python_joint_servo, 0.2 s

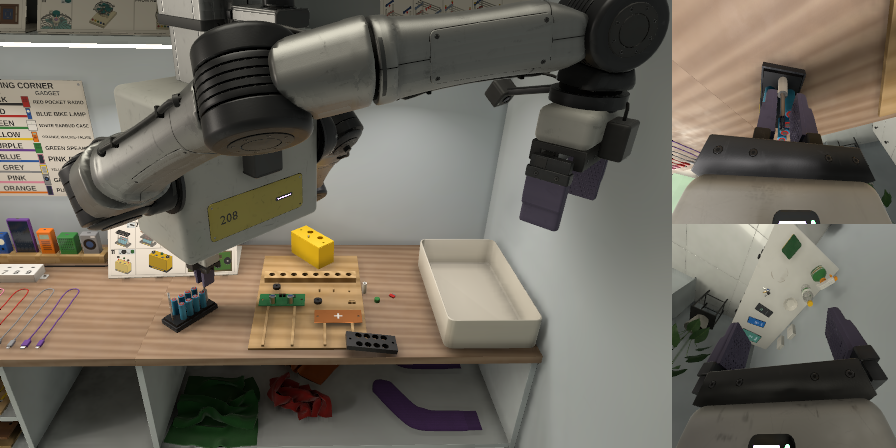R joints 122 0 -104 55 -57 98 -128, 579 31 723, 0 0 -100, 0 100 0, 94. L joints -42 27 -101 80 -50 -72 41, -388 143 96, 0 0 -100, 99 12 0, 19. Torso joints 586. Base. Camera 735 -486 944, -60 64 -47, 72 69 2
right.servo_j([2.123, 0.007, -1.818, 0.951, -0.986, 1.708, -2.225])
right.gripper.move(0.094)
left.servo_j([-0.739, 0.477, -1.757, 1.401, -0.869, -1.250, 0.722])
left.gripper.move(0.019)
torso.move(0.586)
base.move(0.000, 0.000, 0.000)

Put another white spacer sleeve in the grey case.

right.servo_j([2.123, 0.006, -1.818, 0.949, -0.986, 1.709, -2.227])
left.servo_j([-0.779, 0.547, -1.768, 1.557, -0.900, -1.336, 0.662])
left.gripper.move(0.025)
